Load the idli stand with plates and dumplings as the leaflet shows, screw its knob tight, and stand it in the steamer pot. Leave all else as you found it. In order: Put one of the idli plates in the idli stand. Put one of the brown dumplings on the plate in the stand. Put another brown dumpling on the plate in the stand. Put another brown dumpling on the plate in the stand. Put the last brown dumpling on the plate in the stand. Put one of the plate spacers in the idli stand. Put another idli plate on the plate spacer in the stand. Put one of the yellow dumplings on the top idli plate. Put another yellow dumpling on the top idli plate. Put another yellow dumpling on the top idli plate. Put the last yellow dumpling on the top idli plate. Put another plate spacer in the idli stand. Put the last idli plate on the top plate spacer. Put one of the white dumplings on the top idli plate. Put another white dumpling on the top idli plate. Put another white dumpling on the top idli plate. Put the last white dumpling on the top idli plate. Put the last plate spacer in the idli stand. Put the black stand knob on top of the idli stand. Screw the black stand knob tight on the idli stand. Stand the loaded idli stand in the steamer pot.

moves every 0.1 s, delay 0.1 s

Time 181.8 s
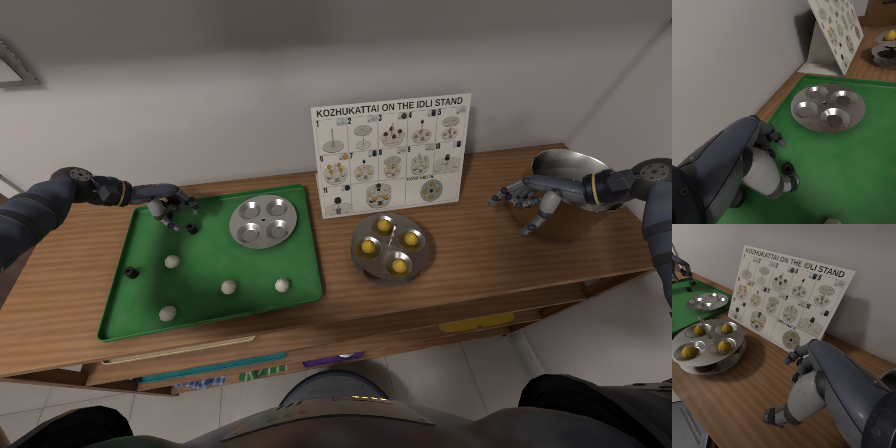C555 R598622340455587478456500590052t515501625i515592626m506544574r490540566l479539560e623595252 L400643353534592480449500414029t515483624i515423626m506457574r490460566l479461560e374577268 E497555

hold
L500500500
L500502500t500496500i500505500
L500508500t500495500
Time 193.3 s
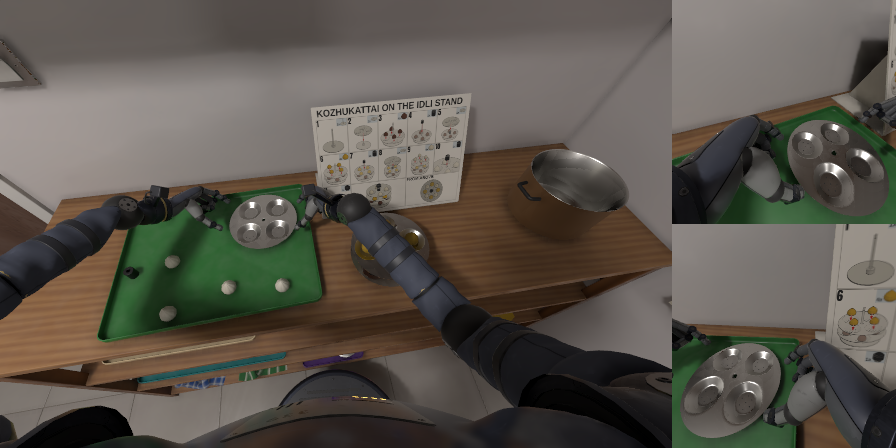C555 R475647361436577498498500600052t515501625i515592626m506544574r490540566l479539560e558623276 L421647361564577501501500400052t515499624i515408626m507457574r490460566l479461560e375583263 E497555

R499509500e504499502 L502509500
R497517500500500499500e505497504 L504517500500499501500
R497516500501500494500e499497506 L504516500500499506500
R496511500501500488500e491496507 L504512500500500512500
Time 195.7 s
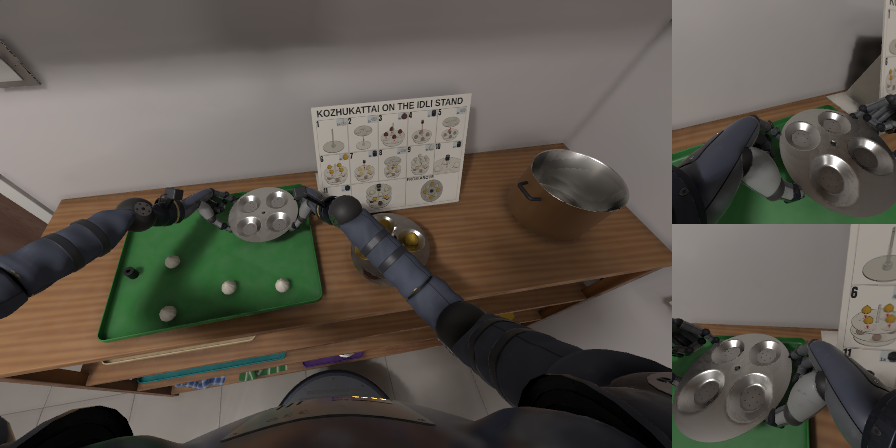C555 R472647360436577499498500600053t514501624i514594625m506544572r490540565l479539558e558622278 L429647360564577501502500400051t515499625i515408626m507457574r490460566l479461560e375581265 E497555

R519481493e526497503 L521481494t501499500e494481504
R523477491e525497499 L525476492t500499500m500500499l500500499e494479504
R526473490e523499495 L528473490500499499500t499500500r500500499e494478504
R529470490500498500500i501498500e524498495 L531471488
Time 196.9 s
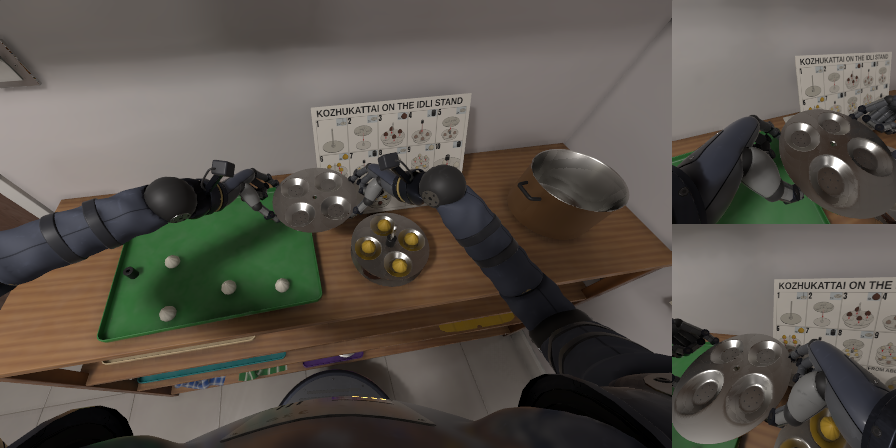C555 R510617348436577496494500600051t514502624i515592625m506544572r490540564l479539558e592615274 L468616345564577505507500400052t514499624i515408626m507457572r490460565l479461558e374574269 E497555

R543493486 L545494484500499500500e521517522
R542497486500498500500 L544498484500498500500e525518523
R541499486500497501500 L542500485e528520522
R538500487m500500501 L539502486500499500500e529520520
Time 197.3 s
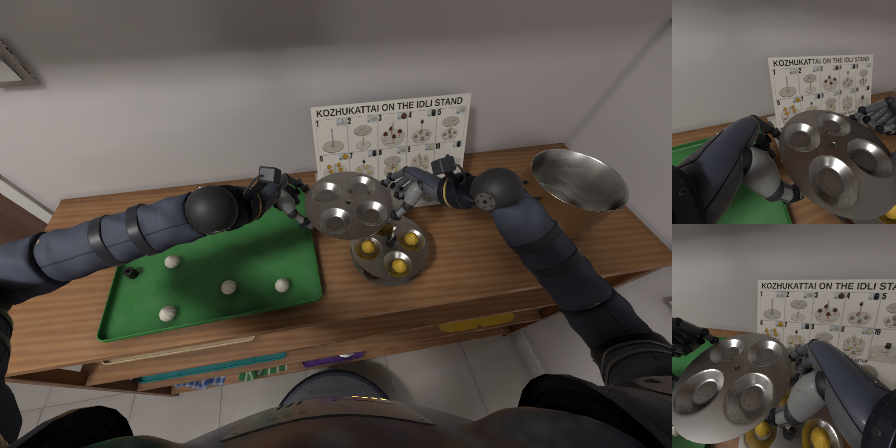C555 R529614342436577494491500600051t514502624i515592625m506544572r490540564l479539558e608608264 L487614338564577507510500401052t514500624i515408626m507457572r490460565l479461558e382581278 E497555

R534501489500498500500 L536503486500499500500e529518518
R530502490 L532504488
R527503491 L528504490499499500500
R522504492 L523505492
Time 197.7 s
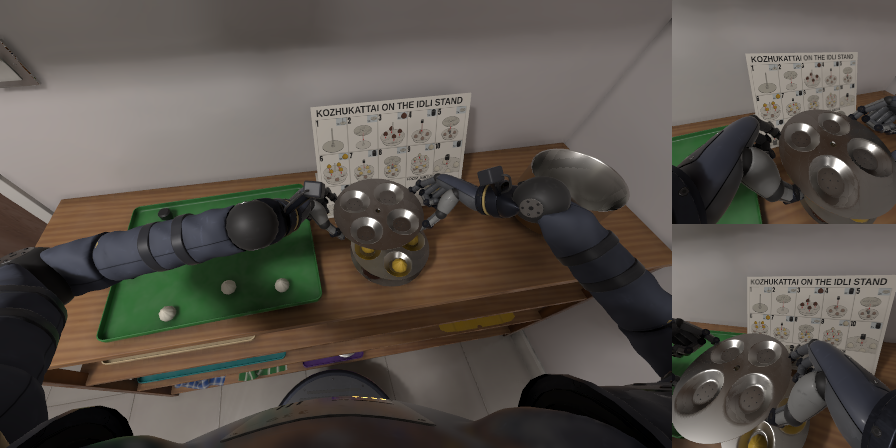C555 R544615338436577493489500599051t514502624i515592625m506544573r490540564l479539558e620599253 L502615333564577508512500401052t514500624i515408626m507457572r490460565l479461558e394589286 E497555

R518504493500499500500 L519506493
R514504494 L515505494
R510503496 L512503496
R505501498 L507502498
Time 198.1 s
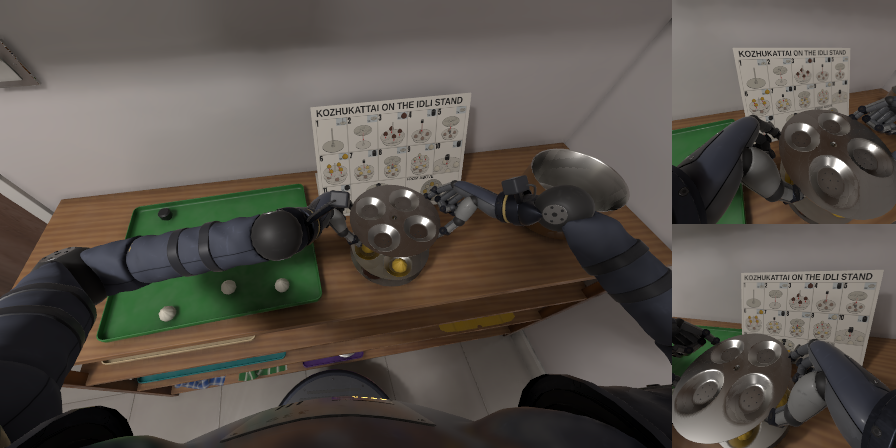C555 R552617335436577493488500599051t514502624i515592625m506544573r490540564l479539558e625594246 L510617330564577507512500401052t514500624i515408626m507457572r490460565l479461558e402594289 E497555

hold
hold
hold
R499504499 L500504501
R500508499500500500500 L500508502500501500500
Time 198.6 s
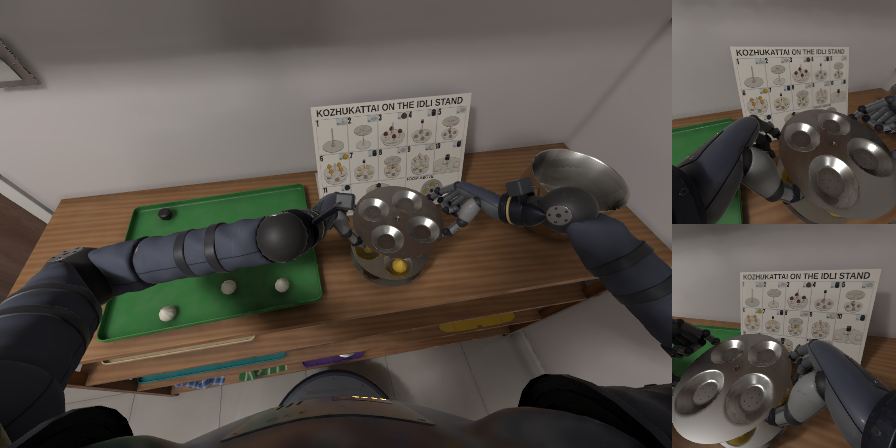C555 R553618335436577493488500599051t514502624i515592625m506544573r490540564l479539558e625594245 L511617330564577508512500401052t514500624i515408626m507457572r490460565l479461558e404595289 E497555

R499508500 L500509501
R499506500 L500507501e499499499
R499505500500500500500 L500506500
R499506499 L500505500
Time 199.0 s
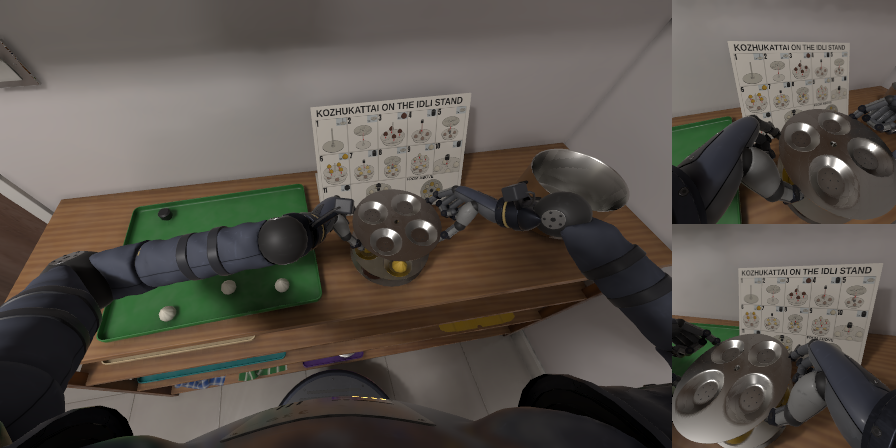C555 R553621335436577493489500599051t514502624i514592625m506544573r490540564l479539558e625595244 L511621331564577507511499401052t514500624i515408626m507457572r490460565l479461558e404596288 E497555

hold
R499501499 L500501500
hold
hold
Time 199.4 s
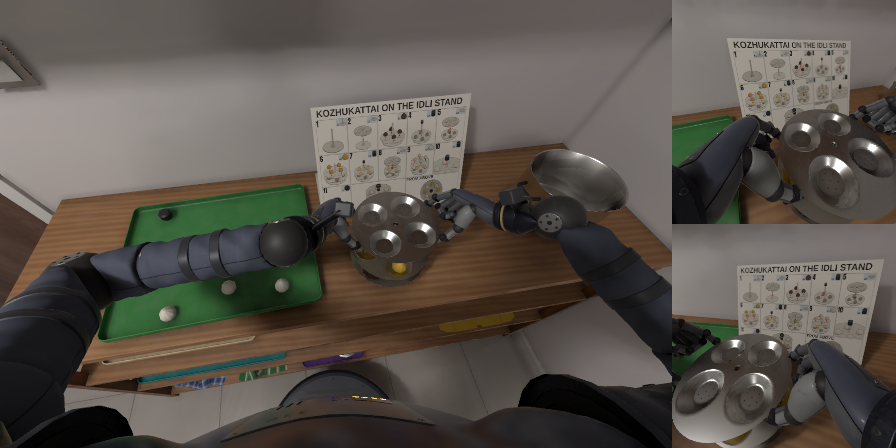C555 R553623335436576493489500599051t514502624i514592625m506544573r490540564l479539558e624595244 L511623331564577507511499401052t514500624i515408626m507457572r490460565l479461558e404596288 E497555

R499507499i501500500 L500507499
R499514499t501499500r500500501 L500514499i500499500
R499519500t501498500i501502501m500500501l500500501 L500518500t501501500i500498500m500500501r500500501l500500501
R499520500t501497500 L500519500i500498500m500500502
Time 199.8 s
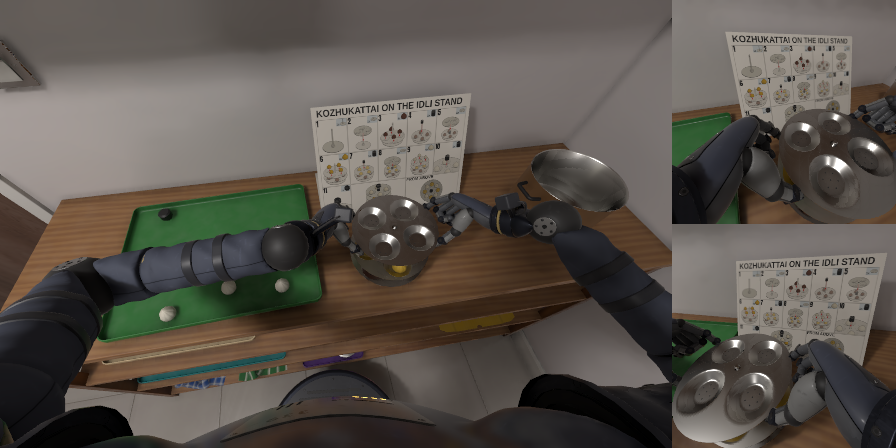C555 R553628335436576493489500599052t514501624i514593625m506544573r491540565l479539559e623597243 L511628331564577507511499401053t514500624i515407626m507457573r490460565l479461558e404598286 E497555

R499518499i501501500 L500518500t501501500i500498499l500500501
R500513499t501498500i501500500 L498513500t501501500
R506507500 L492507499e493499497
R513503501t500499500 L486503498e487495495
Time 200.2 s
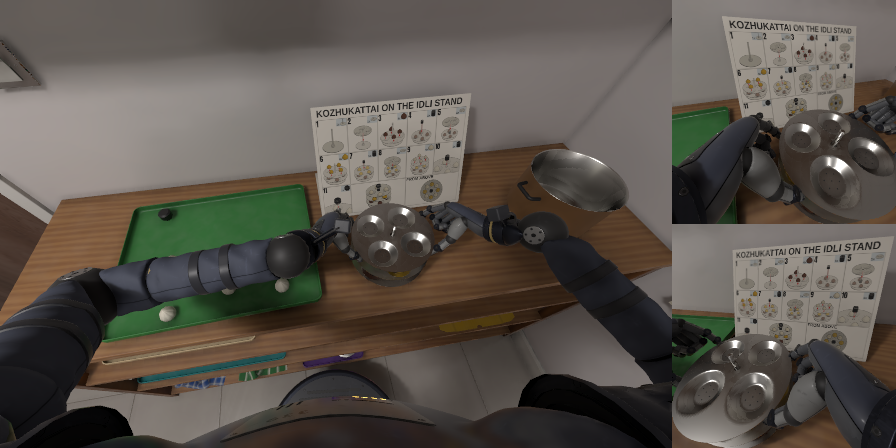C555 R553634335436576493489500599056t515499624i515595625m506544574r491540565l479539559e622599242 L510634330564577507511499401055t514501624i515405625m507457574r490460566l479461559e404601283 E497555

R517501502 L483501498e485494493
R517500502 L483500498
R513494502t500501500 L487494498
R509488501 L491488499
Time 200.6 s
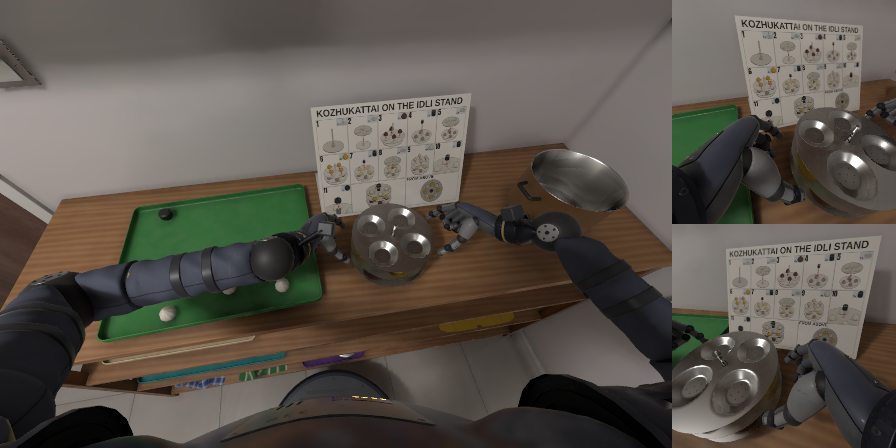C555 R561633336436576493489500599056t515498624i515595625m506544574r491540565l479539559e624596241 L503633329564577507511499401055t515501624i515405625m507457574r490460566l479461559e397598280 E497555

R507487500 L493486500
R506488500 L494488499
R503493500 L497493499
hold
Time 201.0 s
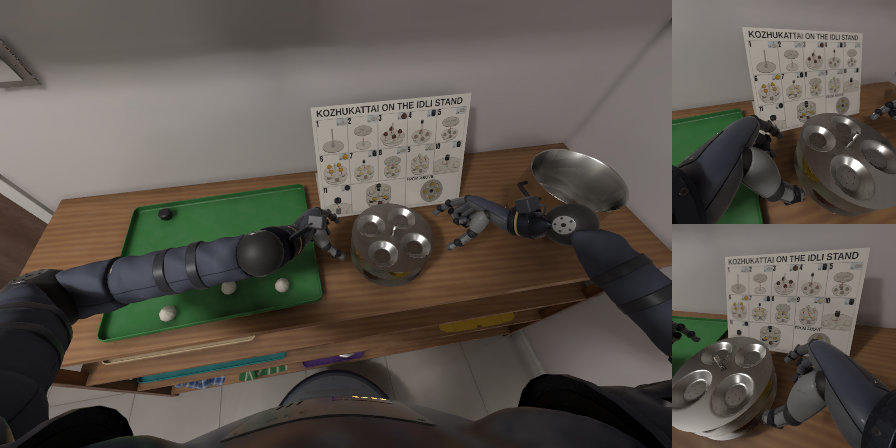C555 R563628336436577493489500599055t515499624i515595625m506544574r491540565l479539559e626593241 L501628329564577507511500401055t515501624i515405625m507457574r490460566l479461559e394595280 E497555

hold
hold
Le501505496
Le505518486
Le509528479
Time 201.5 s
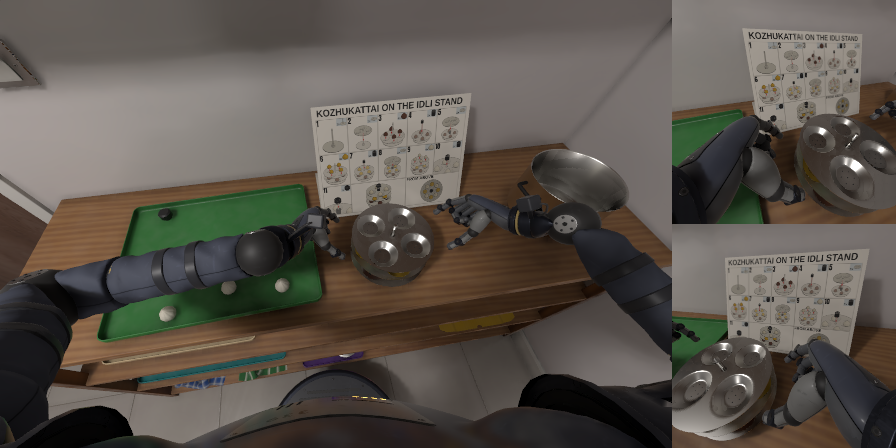C555 R563628336436577493488500599055t515499624i515595625m506544574r491540565l479539559e626593241 L501628329564577507511500401055t515501624i515405625m507457574r490460566l479461559e395596280 E497555

Le512531476
Le515531474
Le518530473
Le521529473
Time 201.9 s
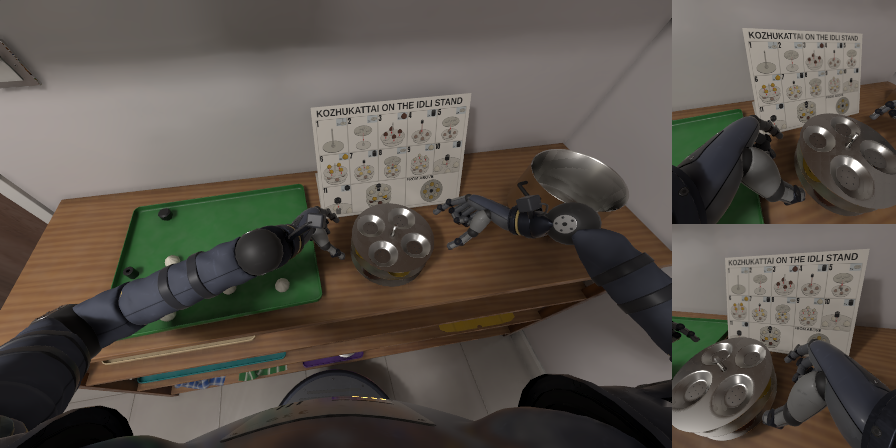C555 R563628336436577493488500599055t515499624i515595625m506544574r491540565l479539559e626593241 L501628329564577507511499401055t515501624i515405625m507457574r490460566l479461559e400609270 E497555

Le524528473
Le528527473
L500500500e531525472
Le535522472
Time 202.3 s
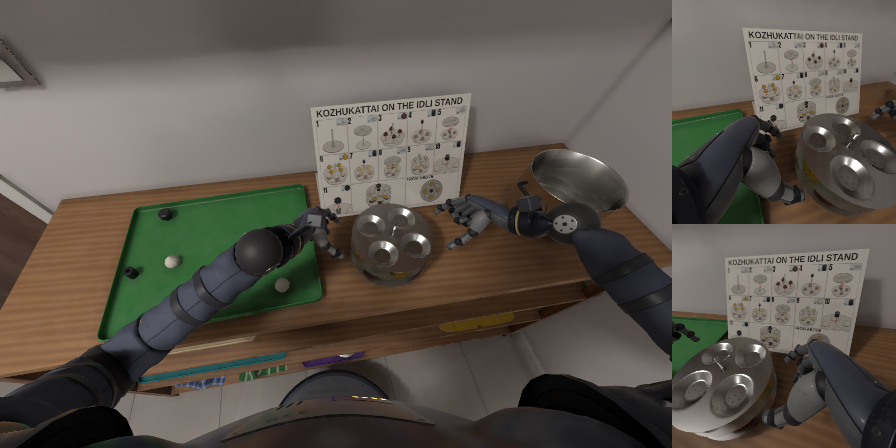C555 R563628336436577493488500599055t515499624i515595625m506544574r491540565l479539559e626593241 L501628329564577507511499401055t515501624i515405625m507457574r490460566l479461559e410621258 E497555

Le529516478
R500500500
hold
hold
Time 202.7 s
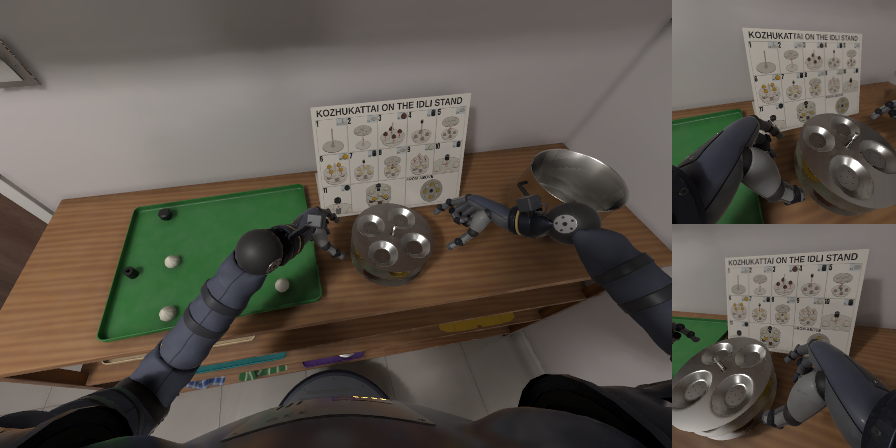C555 R563628336436577493488500599055t515499624i515595625m506544574r491540565l479539559e626593241 L500628329564577507511499401055t515501624i515405625m507457574r490460566l479461559e421627250 E497555

hold
R511498501500498498500t500502500i500498500 L487502500500501502500t500498500i500504500
R524496503500495497500t500504501i500496501 L474504500500503504500t500490500i500512500
R533493504501491496500t500510501i500490501m500500498r500500499l500500499 L463505500500504505500t500488500i500514500
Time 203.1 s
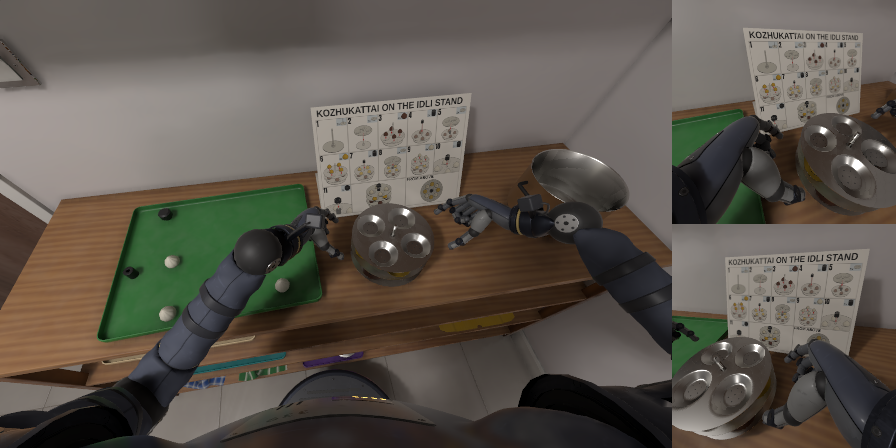C555 R565628336437577492487500599054t515500624i515595625m506544574r491540565l479539559e626592241 L498629329563578507511500401054t515501624i515406625m507457574r490460566l479461559e419627249 E497555

R538492505502488494500t499500500i500499500m500500501r500500501l500500501 L455506500500505507500t500488500i500506500
R540492505502487493500t500497499m500500501l500500501 L452508499499506509500t500496500i500505500
R540492505501487493500 L451508500499506509500t500497500
R535493504501488495500 L450507500500506510500t500497500
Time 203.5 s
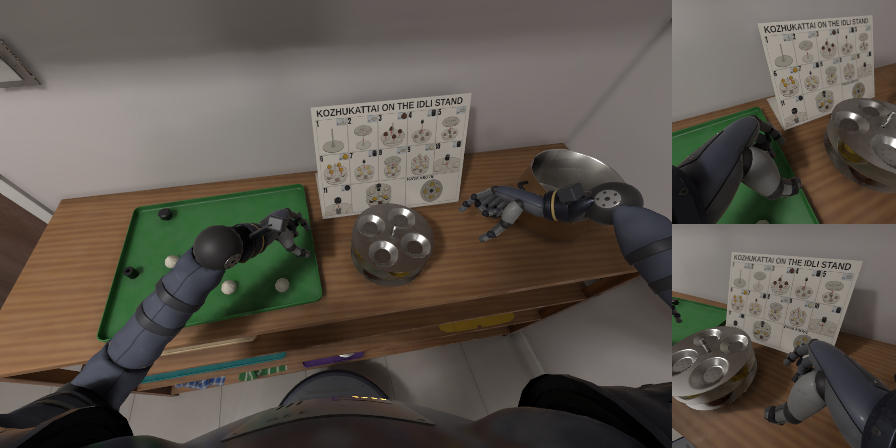C555 R582625338445582484471499596049t515503625i515591626m506543574r491540566l479539560e629588245 L480632329555584502503500400036t515488624i515418625m507457574r490460566l479461559e403620247 E497555

R530494503502491496500 L450507500500507510500t500493500i501508500m500500499
R523495502501494496500 L451508500500507510500t500498500i500501500m499500500
R517496501501496497500 L450508499501507511500
R509499501 L450507499501507511500
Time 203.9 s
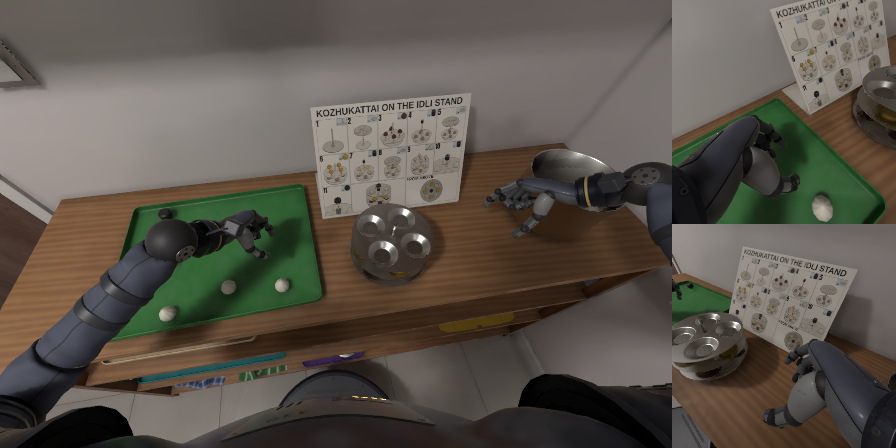C555 R595622339454586479458500591052t515501624i515592626m506544574r491540566l479539560e629585250 L457635329541591497493500400028t515483624i515425625m506457574r490460566l479461559e386608244 E497555

R503500500500499500500 L451507500501507511500
L451508500502507511500
R500500500 L450508499502507511500
L451508498502507510500
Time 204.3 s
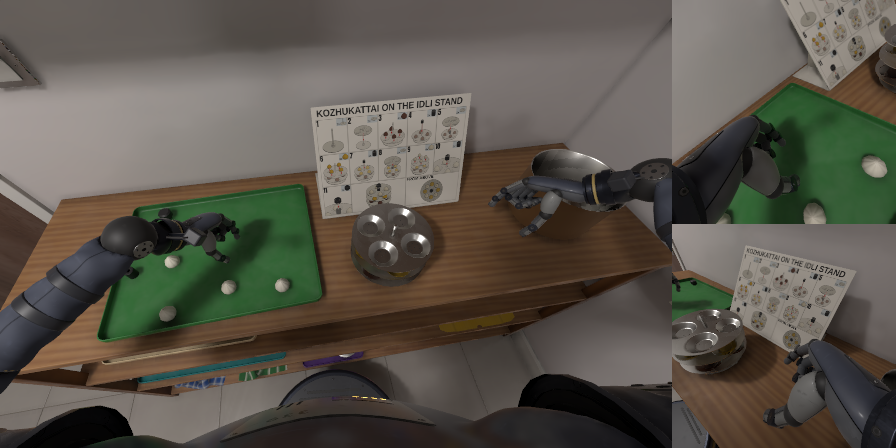C555 R598622339455587478456500590052t515501624i515592626m506544574r491540566l479539560e629585251 L431639328523597496481500402030t515485624i515422625m506457574r490460566l479461559e372591238 E497555

L451508499502507510500
L452508499502506509500
L455507499502505508500
L460507499502504507500
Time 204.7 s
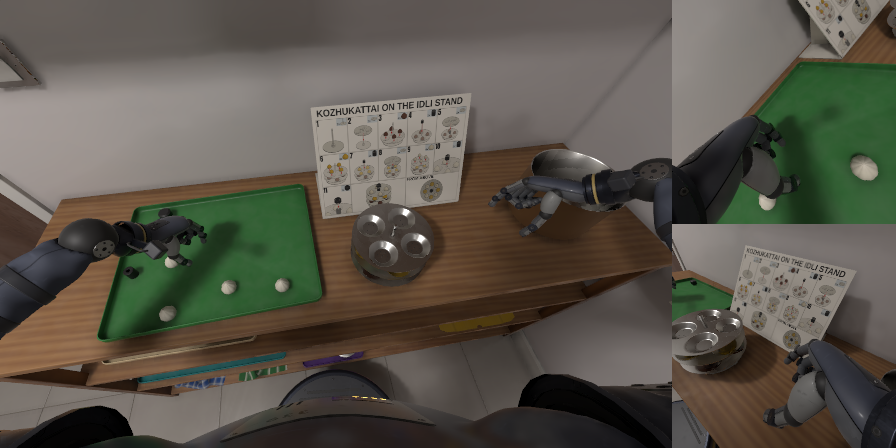C555 R598622339455587478456500590052t515501624i515592626m506544574r491540566l479539560e630585251 L409643328508600497471500404030t515485624i515422625m506457574r490460566l479461559e366579234 E497555

L466505500502504505500
L474504499501503504500
L481504499501502503500
L489502500
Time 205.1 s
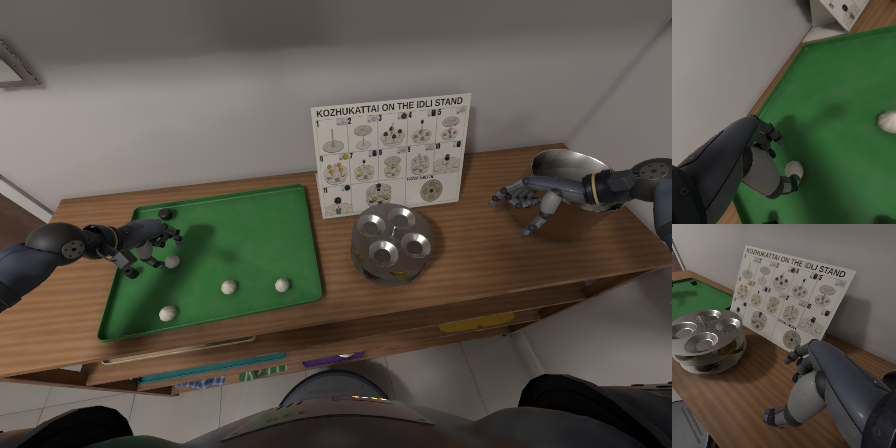C555 R598622339455587478456500590052t515501624i515592626m506544574r491540566l479539560e630585251 L396645328501600499467500406030t515485624i515422625m506457574r490460566l479461559e365575233 E497555

hold
hold
hold
L501508500t500496500i500505500
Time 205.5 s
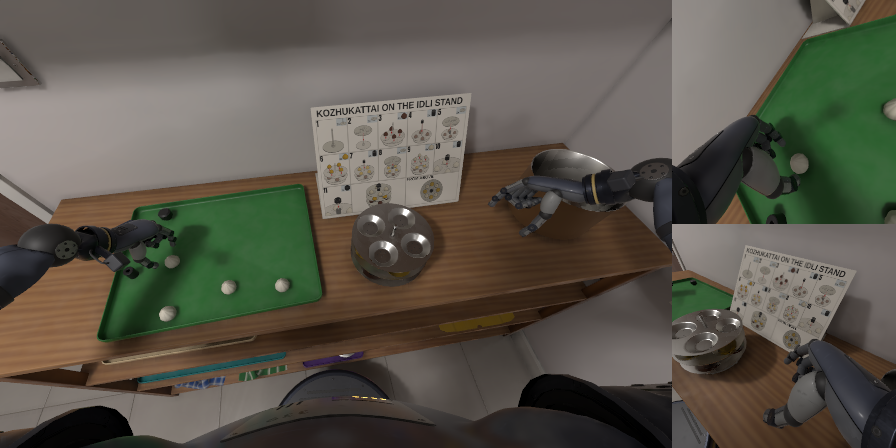C555 R598622339455587478456500590052t515501624i515592626m506544574r491540566l479539560e629585251 L393646328500600500466500406030t515485624i515422625m506457574r490460566l479461559e364574232 E497555

L501516500
L500519500t500496500
L499517501t500496500i500504500
L500513500t500496500i500504500
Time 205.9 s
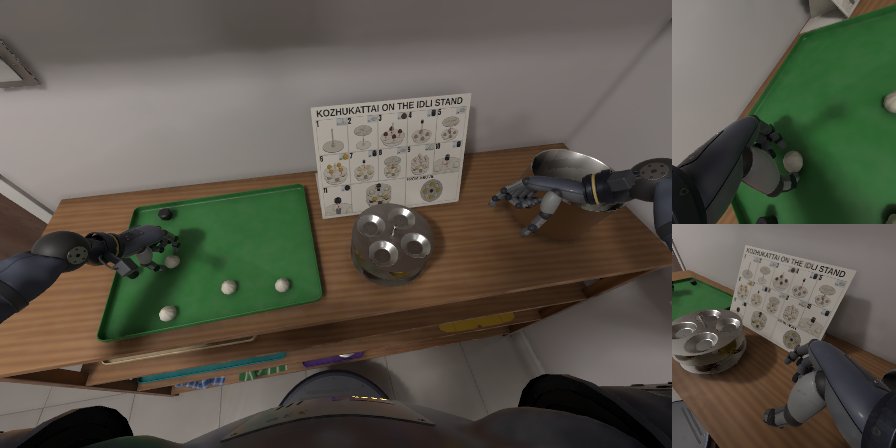C555 R598622339455587478456500590052t515501624i515592626m506544574r491540566l479539560e630585251 L393653328500600500466500406023t515480624i515427625m506457574r490460566l479461559e366579233 E497555

L500508500t500496500i500504500
Lt500496500i500504500
L500501500t500495500i500504500
L500500500t500499500i499500500
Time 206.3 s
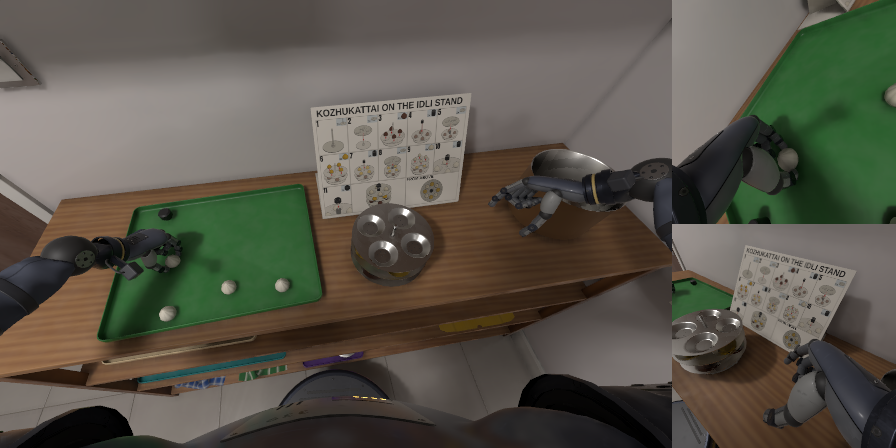C555 R598622339455587478456500590052t515501624i515592626m506544574r491540566l479539560e630585251 L393655328500600500466500406018t515477625i515430625m506457574r490460566l479461559e367581233 E497555

Lt500496499i500504499m501500499l500500499
Lt500494498i500507498m501500497r500500497l500500497
Li501507499l501500497
L501498500t500493499i501507499m500500497r500500497
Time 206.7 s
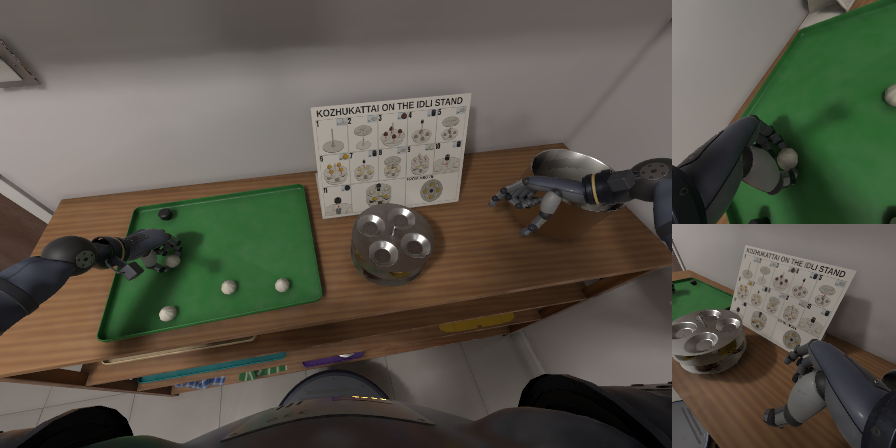C555 R598622339455587478456500590052t515501624i515592626m506544574r491540566l479539560e630585251 L393655328500600500466500406016t515475624i515431625m507457572r490460563l479461557e367581233 E497555

L505491500m500500497r500500497l501499498
L511484501m500500497l500500498
L523481502m500500497r500500497l500500498
R500500500 L535481503
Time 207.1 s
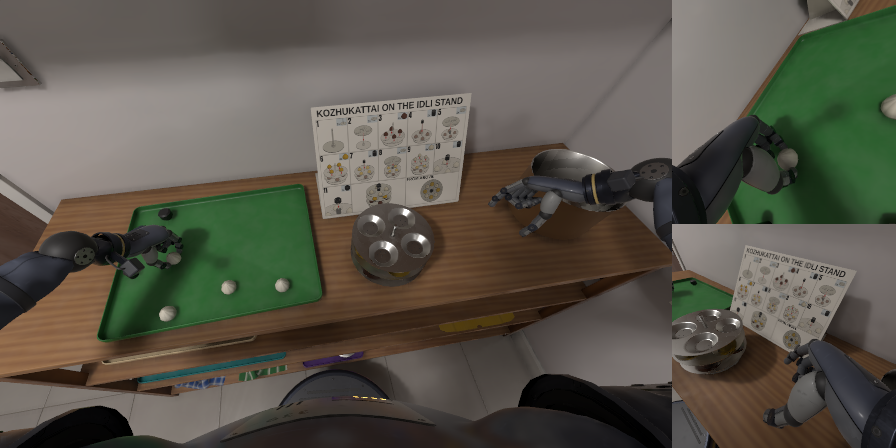C555 R598622339455587478456500590052t515501624i515592626m506544574r491540566l479539560e630585251 L399649329500600500466500406015t515474624i515432625m507457568r490460560l479461554e366580233 E497555

L543481504t500493499i500507499m500500497r500499498l500499498
L547482504
L549483504
L549484504i501506499m500499499r499499499l500499499
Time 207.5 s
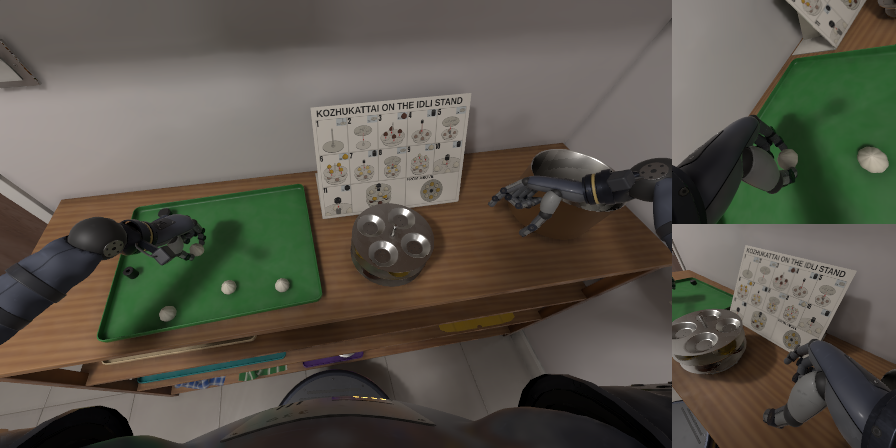C555 R598622339455587478456500590052t515501624i515592626m506544574r491540566l479539560e630585251 L419641330500600500466500406014t515474624i515432625m507457565r490460558l479460553e371588239 E497555

L549484504
L549485505
L549486505
L550486504
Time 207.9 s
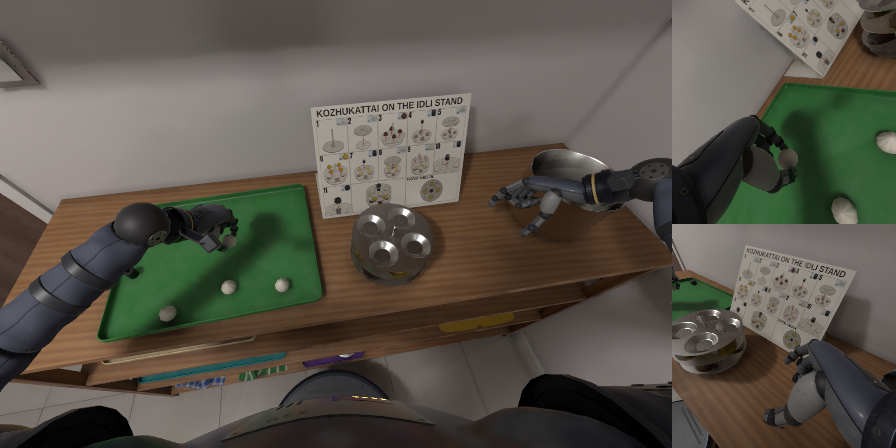C555 R598622340455587478456500590052t515501624i515592626m506544574r491540566l479539560e630585251 L441635332500600500466500406014t515474624i515432625m507456564r490459558l478459552e380600250 E497555

L550486504t500492498i501508498r500499500
L550487504
L550488504
L550488504
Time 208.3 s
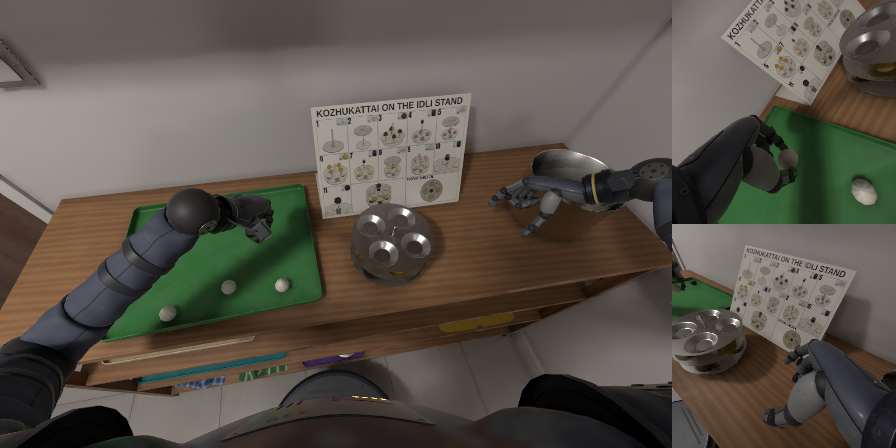C555 R598622339455587478456500590052t515501624i515592626m506544574r491540566l479539560e630585251 L460630334500600500466500406014t515473624i515433625m507456564r490458558l478459552e391607261 E497555

L550489504
L550490505
L551491505
L551492504
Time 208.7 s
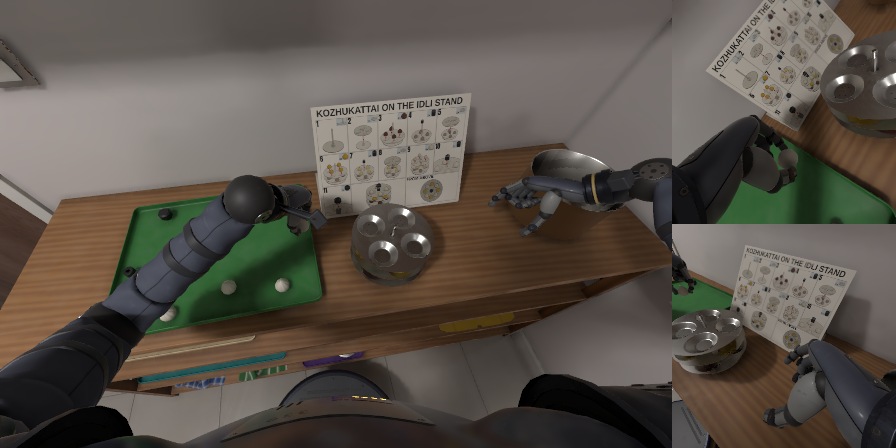C555 R598622339455587478456500590052t515501624i515592626m506544574r491540566l479539560e630585251 L483625336500600500466500406013t515473624i515433625m507456564r490458558l478459552e410612275 E497555

L551494504e542497523
L550495504e535489526
L547498504e533488522
L543502504e534493514
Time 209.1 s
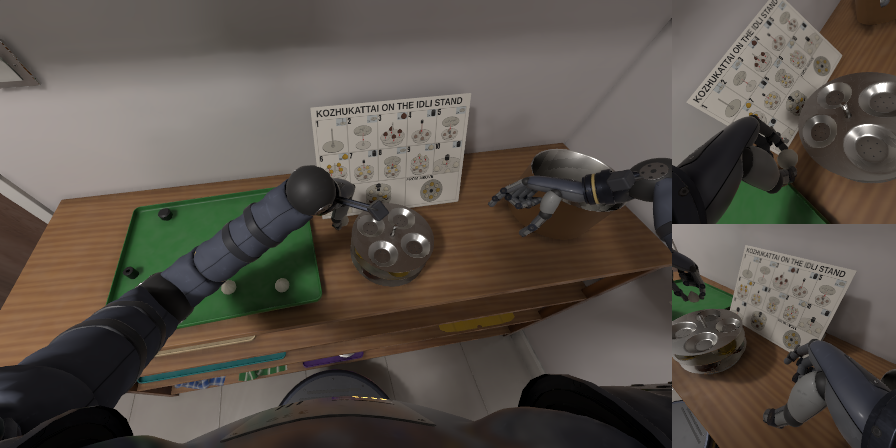C555 R598622339455587478456500590052t515501624i515592626m506544574r491540566l479539560e629585251 L505623338499600500466499406013t515473624i515433625m507456564r490458558l478459552e428610286 E497555

L535507502
L526512501
L515515501
L506514501
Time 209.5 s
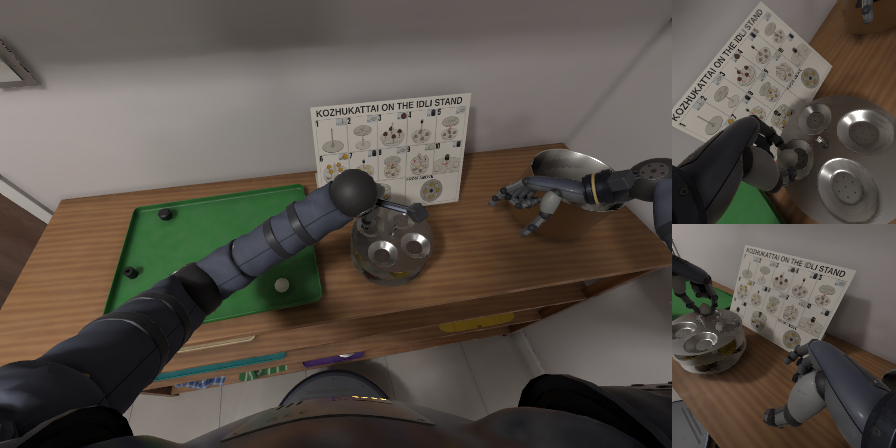C555 R598622339455587478456500590052t515501624i515592626m506544574r491540566l479539560e629585251 L519627339499600499466499406013t515473624i515433625m507456564r490458558l478459552e440608290 E497555

L502508500
hold
hold
Lt500495499i501506499
L499498500t500498500i500502500
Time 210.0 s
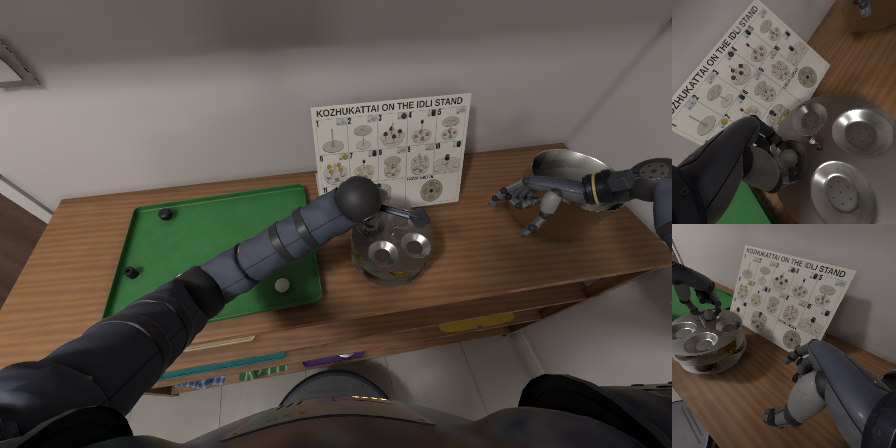C555 R598622339455587478456500590052t515501624i515592626m506544574r491540566l479539560e629585251 L521629339500600500466500406013t515473624i515433625m507456564r490458558l478459552e442609289 E497555

L499495500t500501500i500499500
L499492500t500502500i500498500
L500487500t500503500i500497500
L498484499t500504500i500496500
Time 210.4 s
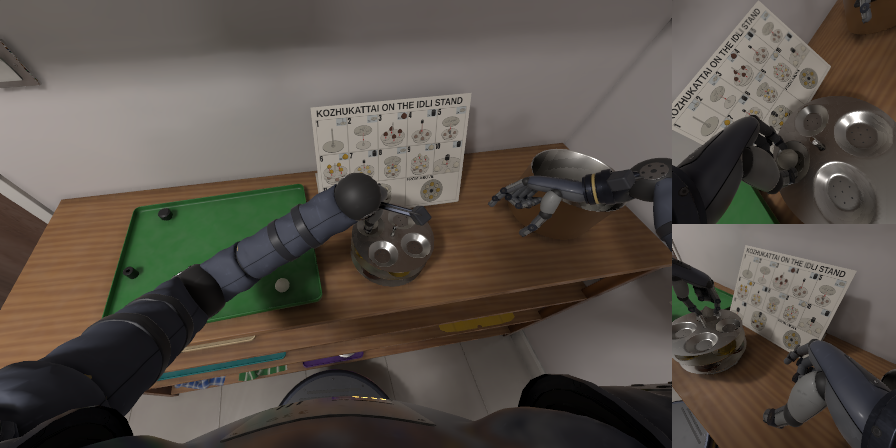C555 R598622339455587478456500590052t515501624i515592626m506544574r491540566l479539560e630585251 L520627339500600500466500406017t515475624i515431625m507456564r490458558l478459552e442609289 E497555

L485489495t500510500i500491500m500501504r500502503l500501503
L471497490m500500506r500503504
L460504487m500500506r500501506
L455507485m500500505l501502503e458507483
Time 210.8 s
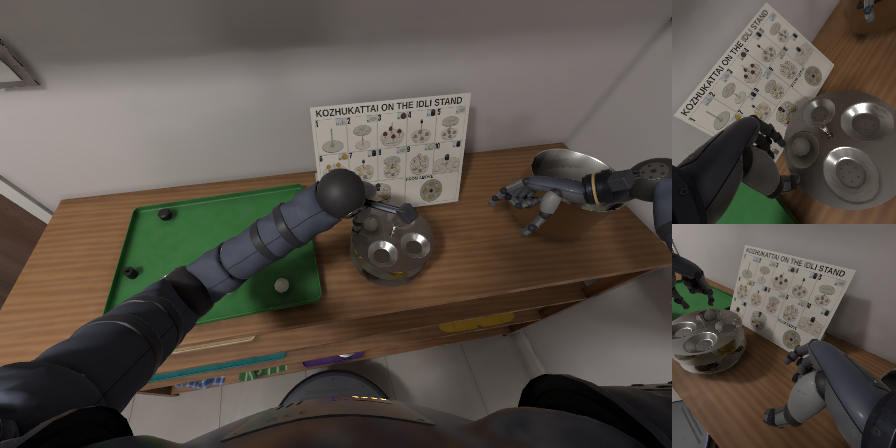C555 R598622339455587478456500590052t515501624i515592626m506544574r491540566l479539560e629585251 L512623336500600500466500406030t515484624i515422625m507456569r490461561l478460554e436609289 E497555

L454510484m499500504r500499503l501502503e455505480
L455511485r500500502e456504476
L456512485l500500502e456502473
L455513485r500500501e456499471
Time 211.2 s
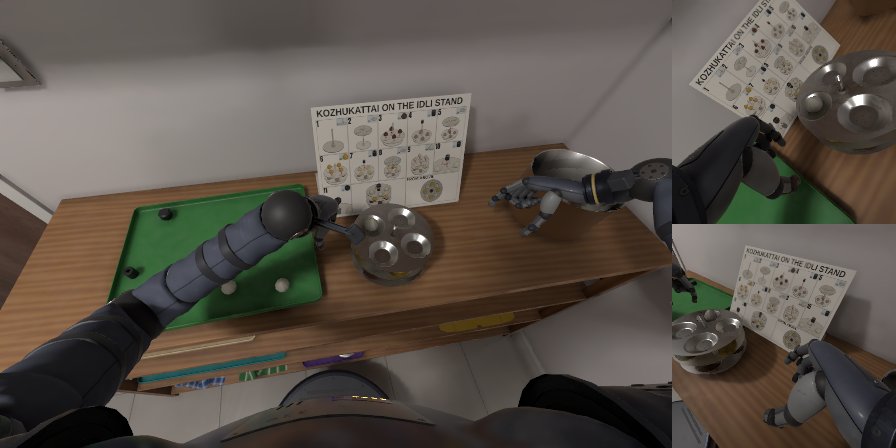C555 R598622339455587478456500590052t515501624i515592626m506544574r491540566l479539560e629585251 L489629329500600500466500406031t515485624i515421625m506456574r490460565l479462558e412612276 E497555

L455513485e456495468
L455513485l500499501e457491466
L455514485e457487464
L455515485e458482463
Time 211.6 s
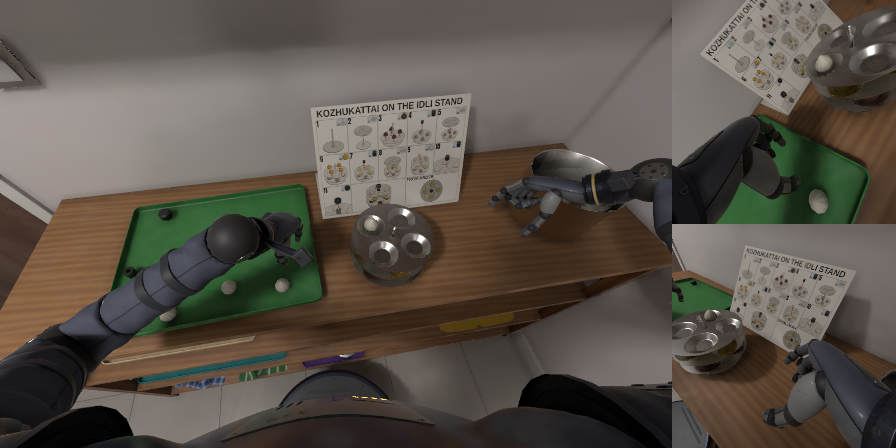C555 R598622339455587478456500590052t515501624i515592626m506544574r491540566l479539560e630585251 L472634323500600500466500406031t515485624i515421625m506456574r490460566l478461559e398610265 E497555

L455514485e460477463
L456514485e462472463
L458514486e467468466
L460513487
